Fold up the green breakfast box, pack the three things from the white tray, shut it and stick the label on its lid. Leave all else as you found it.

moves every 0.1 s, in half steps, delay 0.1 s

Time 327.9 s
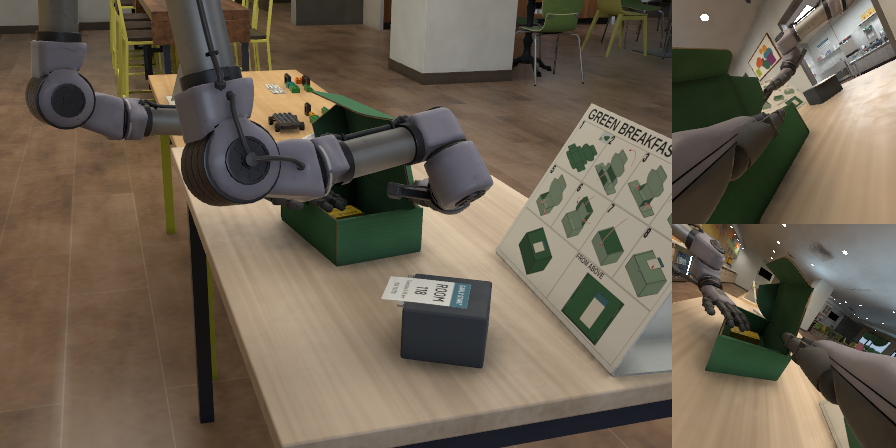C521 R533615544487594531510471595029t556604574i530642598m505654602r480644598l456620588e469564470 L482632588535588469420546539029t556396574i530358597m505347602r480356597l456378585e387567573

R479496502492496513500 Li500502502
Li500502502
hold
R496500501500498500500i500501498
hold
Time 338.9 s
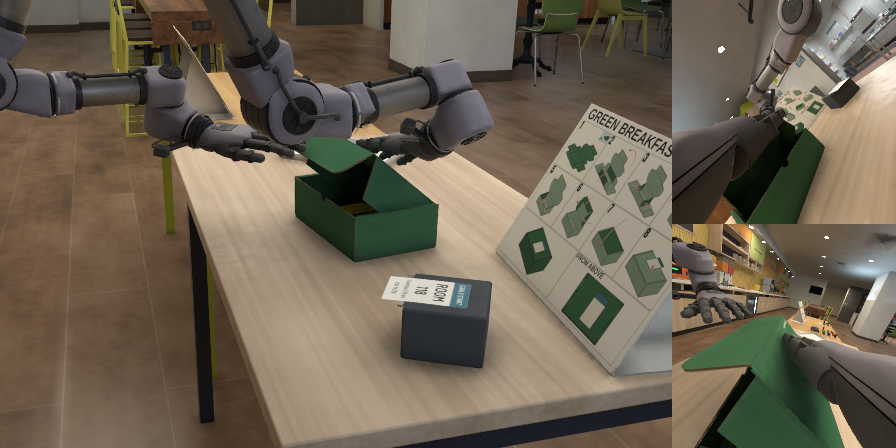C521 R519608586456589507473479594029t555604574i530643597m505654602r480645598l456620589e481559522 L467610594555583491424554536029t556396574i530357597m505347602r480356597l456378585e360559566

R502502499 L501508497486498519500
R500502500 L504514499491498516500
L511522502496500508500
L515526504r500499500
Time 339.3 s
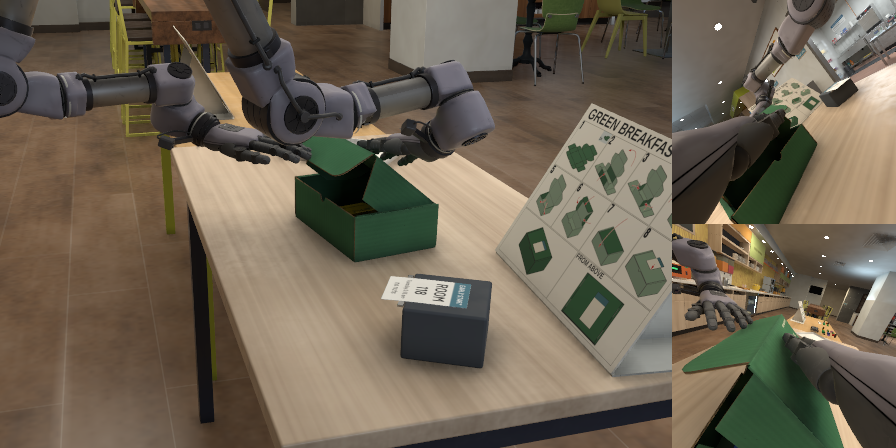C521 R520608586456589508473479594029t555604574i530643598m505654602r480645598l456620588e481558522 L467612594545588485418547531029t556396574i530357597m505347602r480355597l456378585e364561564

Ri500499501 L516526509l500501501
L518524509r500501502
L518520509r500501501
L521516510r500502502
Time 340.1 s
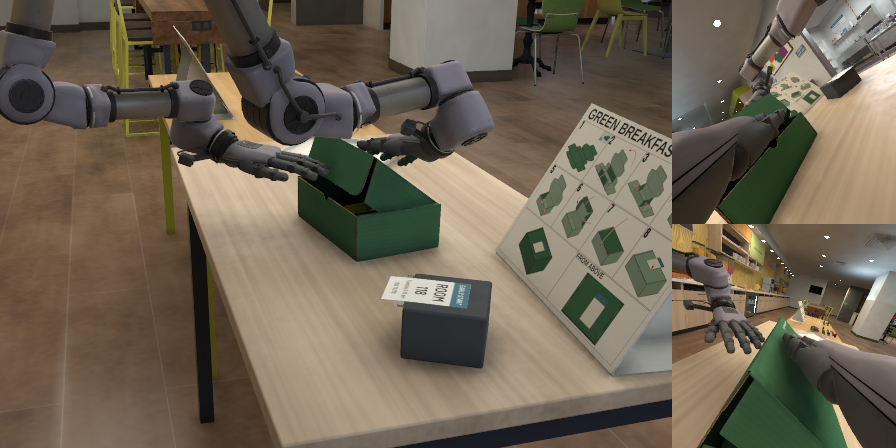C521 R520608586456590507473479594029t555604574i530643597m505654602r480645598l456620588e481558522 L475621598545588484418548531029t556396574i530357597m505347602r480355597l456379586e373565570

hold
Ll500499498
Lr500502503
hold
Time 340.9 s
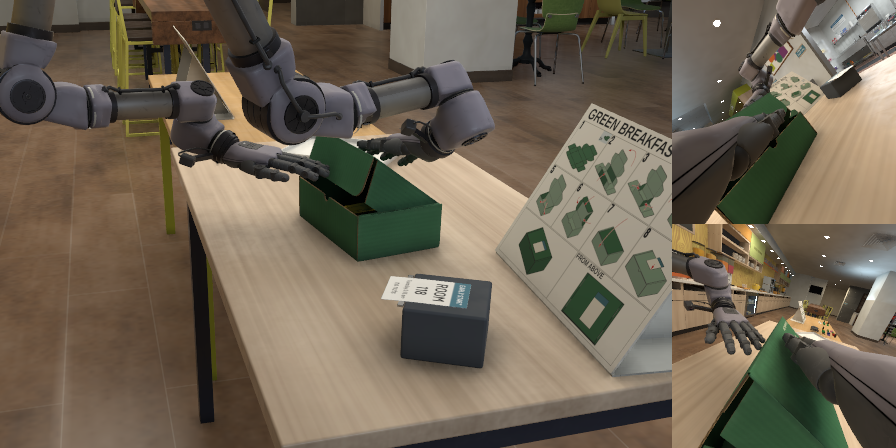C521 R520608586456589507473479594029t555604574i530643597m505654602r480645598l456620588e481558522 L475621598545588484418548531029t556396574i530357597m505347602r480355597l456378585e373565570

Lr500503503
Lr500503503
R500502500 L503506501
R497504499502500496500 L505512504499500503500
R494504499502502492500 L506516506
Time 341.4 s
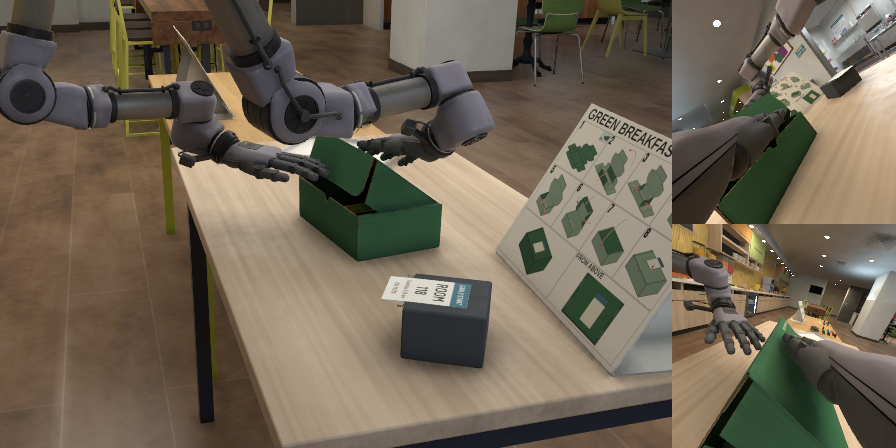C521 R520608586456590507473479594029t555604574i530643597m505654602r480645598l456620588e482558522 L475621598545588484418548531029t556396574i530357597m505347602r480355597l455376584e373565570

R493504497503502491500 L504516507l500501500
R491508497503500491500 L503514505
R491510497503500491500 L501514502l500501501
R491512497503500491500 L499512498
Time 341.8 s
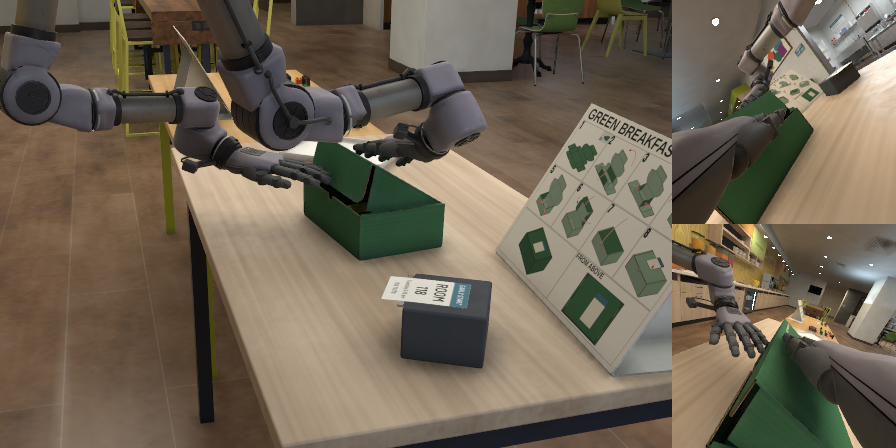C521 R519610585462592510473479594030t555604574i530644596m505654602r480645598l456620588e477560521 L476624599545588484418547532029t556396574i530357597m505347602r480356598l456378584e375565572

R489514495503498491500 L496508498
R491516494503498491500 L493504497
R492518496502498489500i500498503 L493502497
R493514497502498492500i500497503 L493500497
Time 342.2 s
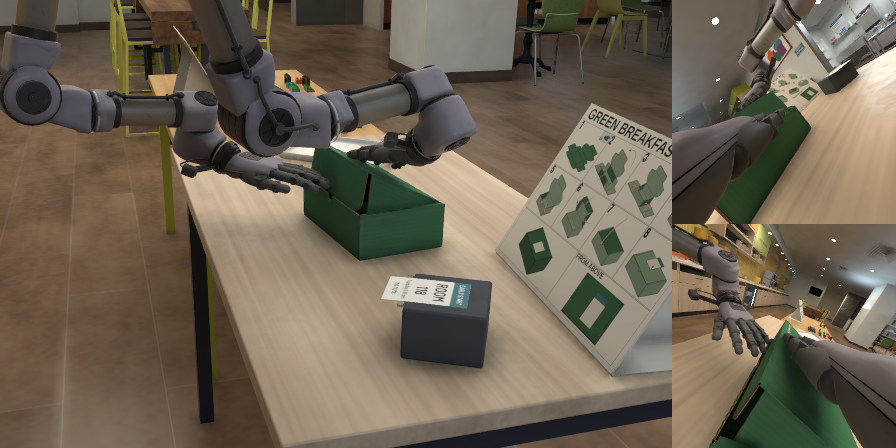C521 R517612585469594513471477593030t555604574i531645595m505654601r480645598l456620588e473562519 L475626598544588484418547532029t556396574i530357597m505347602r480358601l456378585e374565572

R496508498501500494500m500499501 L496500498500502500500r500498498
Lr500498498
Ri500497504 L500500500r500498498
Rm500499502
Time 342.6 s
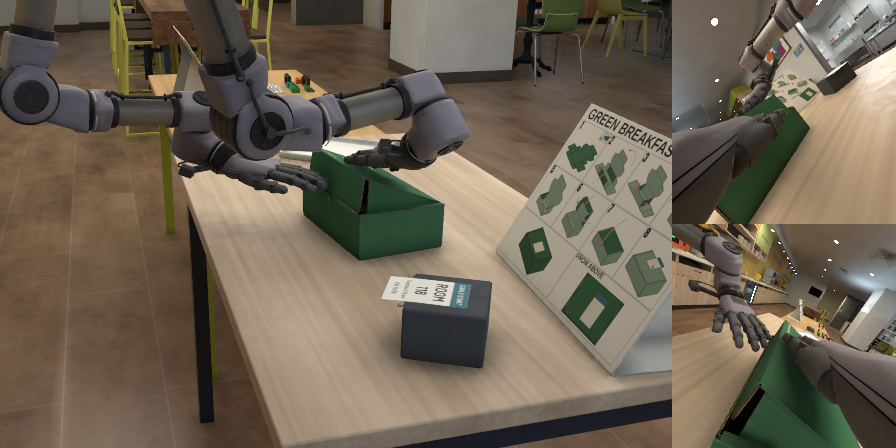C521 R517614585473595515471477593030t555604574i530645595m505654601r480645598l456620588e470563518 L474626598544588484418547532029t556396574i530357597m505347602r480356599l456378585e374565572

R496508498501500497500 L490498499
R493516497502502492500i499496505 L472494502
R491520497502502489500m499500500 L458490502500502500500
R493520497501500487500 L455490501
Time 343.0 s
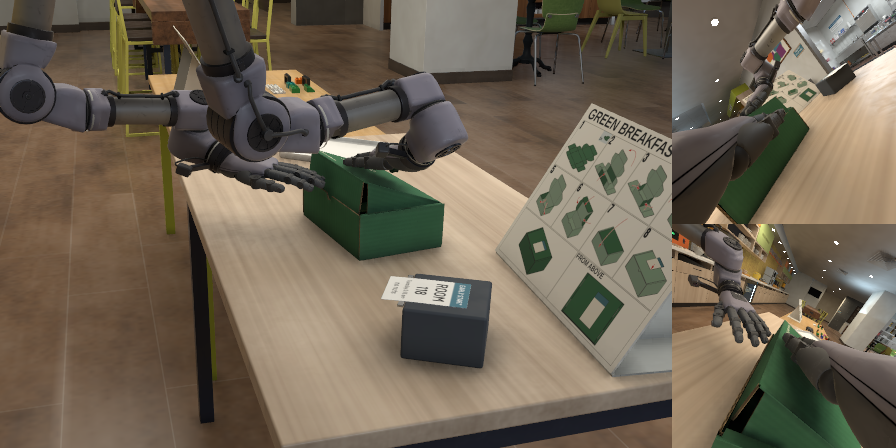C521 R516615585475596516471477593030t555604574i530644596m505654602r480645598l456620588e469563518 L472626598544588484418547532029t556396574i530357597m505347602r480355598l456378585e371565573

R498522497502500489500i500498502 L457486507500502500500
R496524498501500490500 L455482516
R494526499499500491500m500499501 L452476522
R493530497496500491500i499494507m500498502 L452474525
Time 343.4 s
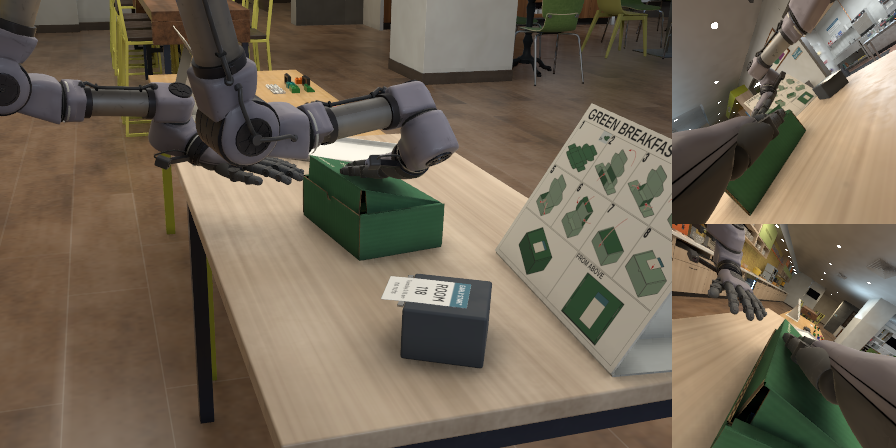C521 R516618584482596520470475592032t556604574i531646593m505656599r480645598l456620588e466564516 L462622600544588483418547534029t556396574i530357597m505347602r480355598l456378585e360561577

R493534497495500489500i499493508m500498503 L461478521
R492540496495500489500i499492509m500496504 L479490509
R491540494492500488500i499492509m500497503 L493498500
R492538491i499491509m500496503
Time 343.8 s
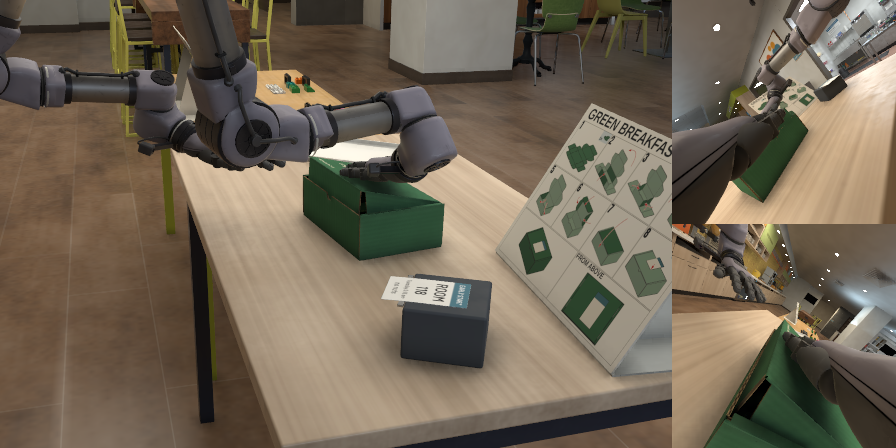C521 R517619586484595525469471591031t557604573i531646594m505655601r480645598l456620588e466565515 L455618604544588483418547534029t556396574i530357597m505347602r480355598l456378585e350557584

R491538489t498500502i499491510m500497503
Rm500496504
Rm500498503l500499501
Ri499490510m500497503l500502497
Rt497499503i499490511m500496505
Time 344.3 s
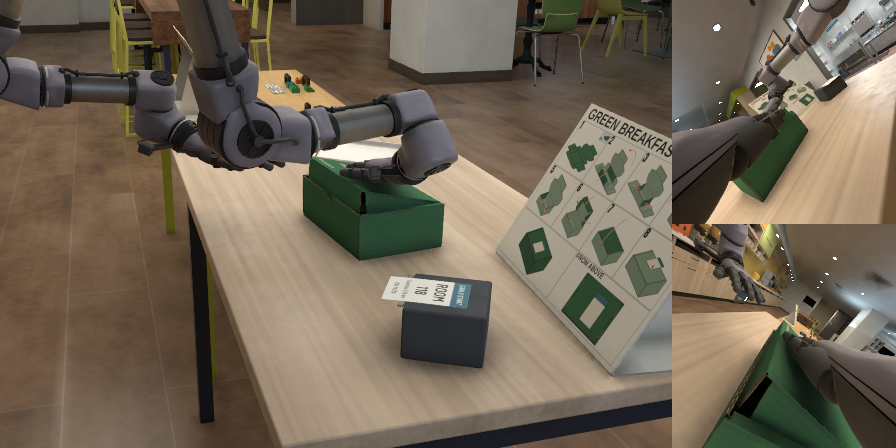C521 R517620586484595527469469590030t557604573i531645594m505654601r480645598l456619589e466565515 L455618604544588483418547534029t556396574i530357597m505347602r480355598l456378585e350557584

Rt498499503i499489511m500496504
Rt497499503m500496504
Rt496500503i499489511m500497503
Rm500496504
Rt495500503 L492500498
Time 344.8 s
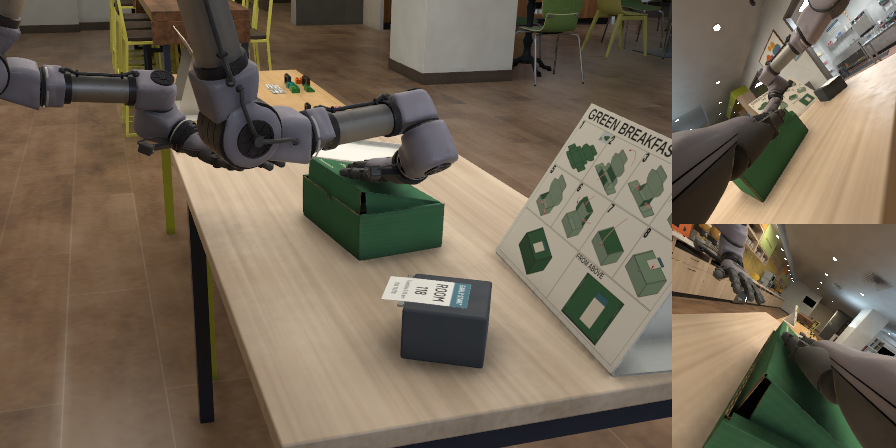C521 R517619586483595527469469590029t557604574i530644596m505652603r480645598l456620588e466565515 L455618604544588483418547534029t556396574i530357597m505347602r480355598l456378585e350557584

Rt496500503i499489511 L491500497
Rm500497504
Rt495500502m500497504
Rt496500502m500498503
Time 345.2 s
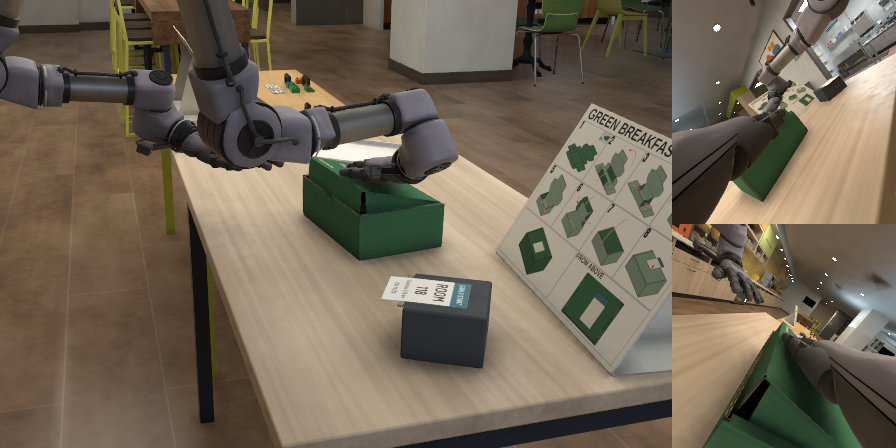C521 R517619586483595527469469590029t557603575i530643597m505652603r480645598l456620588e466565515 L454618604544588483418547534029t556396574i530357597m505347602r480355598l456378585e350557584

Rt495500502m500499501
R491534487479502487500t494501502
R491522482473500492500m500500501
R489510481468500495500
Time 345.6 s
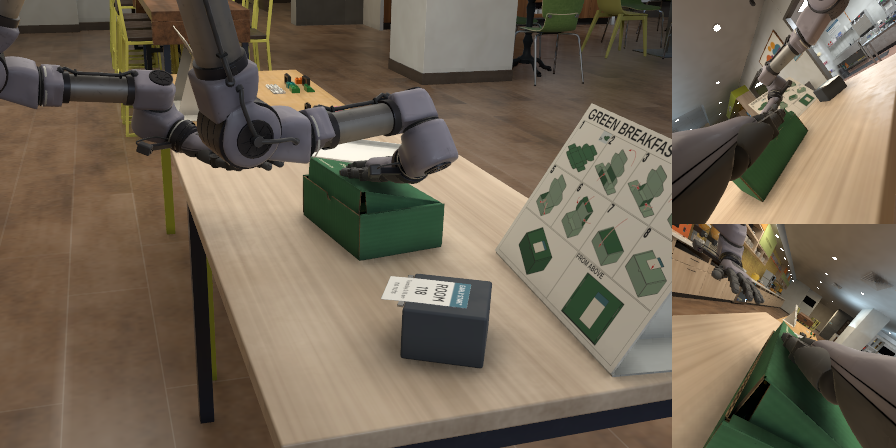C521 R517619586483595526469470590030t557603575i530643597m505652603r480645598l456620588e466565515 L454618604544588483418547534029t556396574i530357597m505347602r480355598l456378585e350557584

R491506482471500496500t494501501m500498502
R491508487481498496500t496501500i498487513
Rt502500499i498487514 L496502498
R493514490t505500499i498486514l500499501
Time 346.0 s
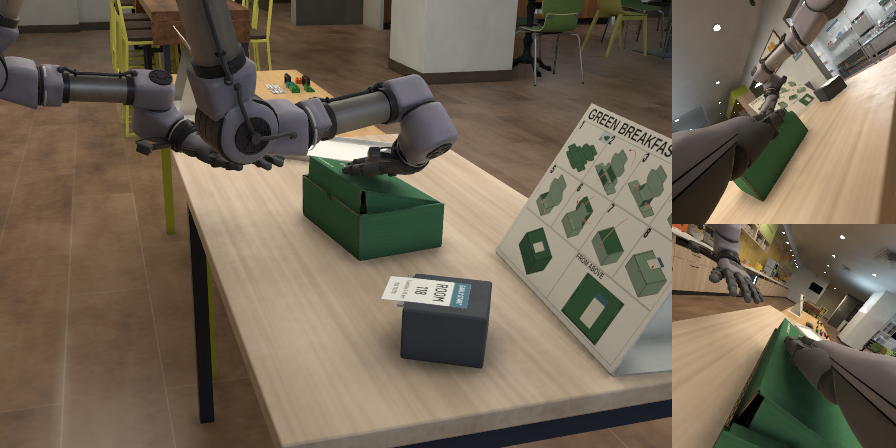C521 R516617584481597515471480594031t550604576i531645595m505655600r480645598l456620588e465564518 L454618604544588483418547534029t556396574i530357597m505347602r480355598l456378585e350557584

Rm500496505l500502497
Rt502500499m500495506
R494514492489494502500t501500499
R498510494487490513500i498486514
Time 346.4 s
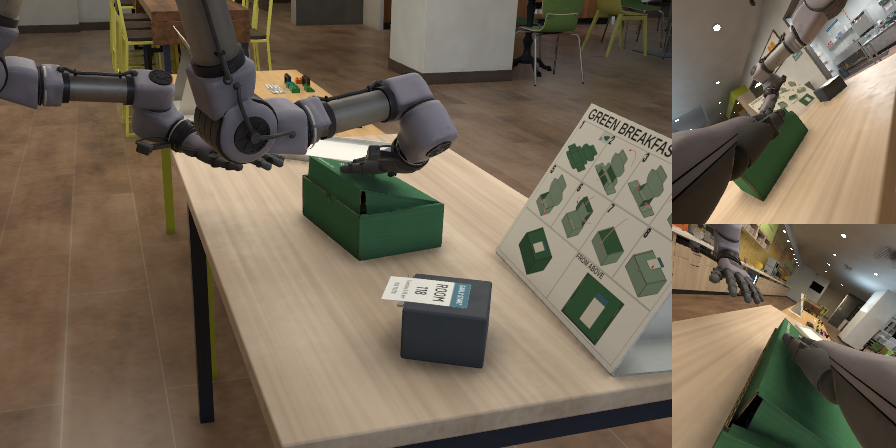C521 R516617584482597514470481594031t555604575i530645595m505655600r480645598l456619589e465564518 L454618604544588483418547534029t556396574i530357597m505347602r480355598l456378585e350557584

R503502493486490519500i498486514
R504492495486492519500m500495505
R508486497486494519500i498487511m500496505
R513480501487496516500t499500500i498489509
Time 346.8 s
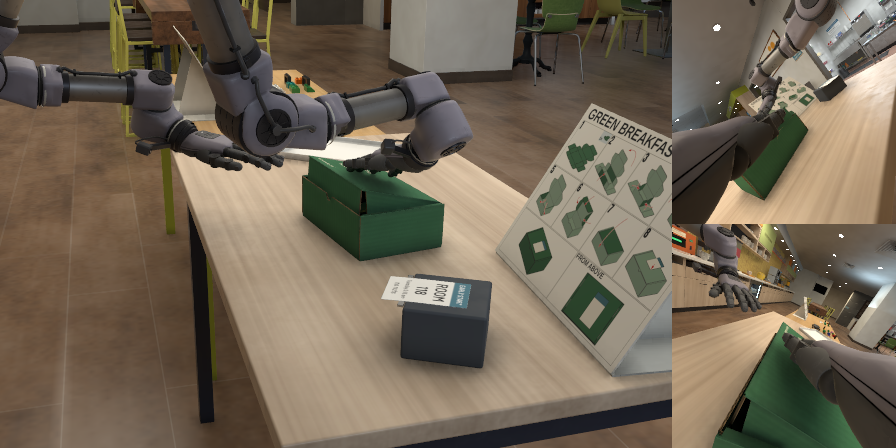C521 R516615584468594509468481593027t556604574i530639602m505652604r480645598l456620588e473562520 L454618604544588483418547534029t556396574i530357597m505347602r480355598l456378585e350557584

R515474504488498515500i499492506m500500499
R516474506490500514500m500502497
R520474508493500512500i501508493m500503496
R524474511497500509500i501511491m500503497
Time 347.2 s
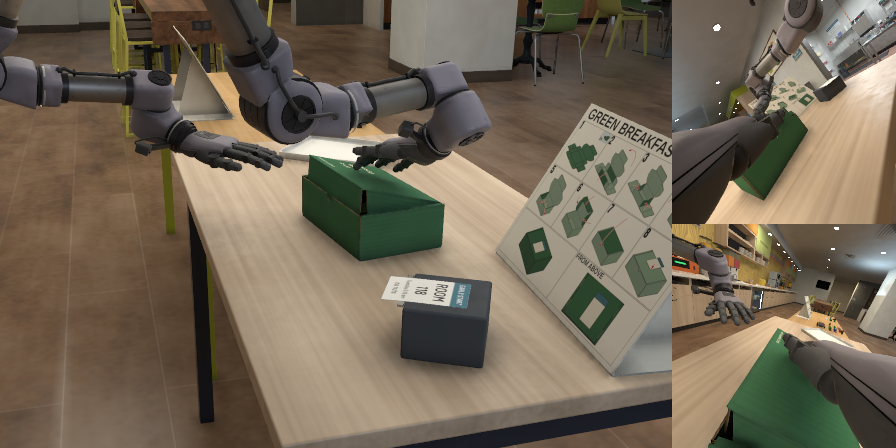C521 R519610584457590501469484594021t555604574i528628611m505651605r480645598l456620588e481558523 L454618604544588483418547534029t556396574i530357597m505347602r480355598l456378585e350557584

R525476512497500507500i501510492
R525478512497500507500i501507492
R518484509
R508494502
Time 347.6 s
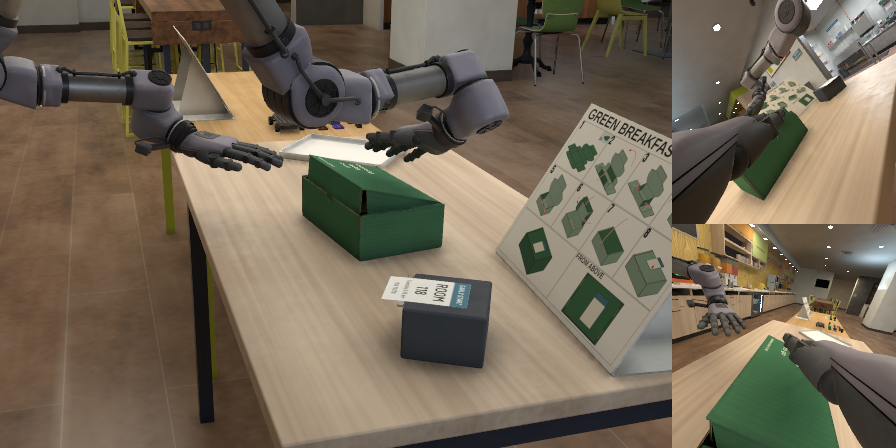C521 R524604587451587499470484594029t555604574i530641600m505654602r480645598l456620588e489553526 L454618604544588483418547534029t556396574i530357597m505347602r480355598l456378585e350557584

hold
hold
hold
B499495500
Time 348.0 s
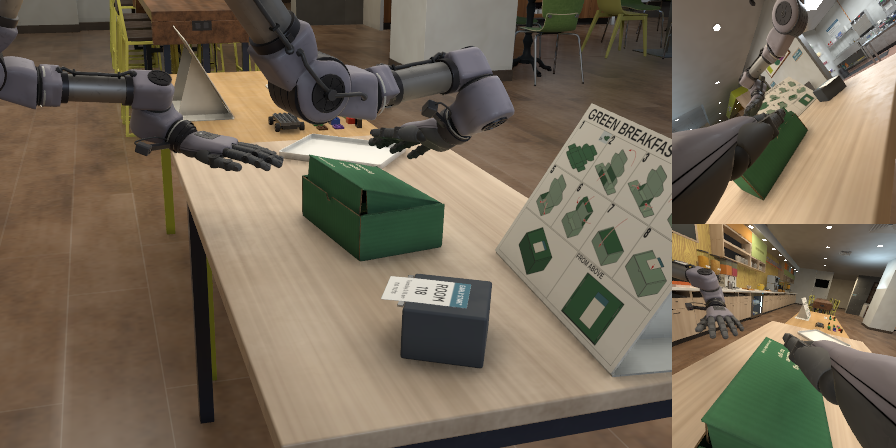C521 R525603587451587499470484594028t555604574i530641601m505654602r480645598l456620588e490552527 L454618604544588483418547534029t556396574i530357597m505347602r480355598l456378585e350557584

Rl500499501 B496484500
Rl500502497 B492473499
B491471499
R501500497 B494480500
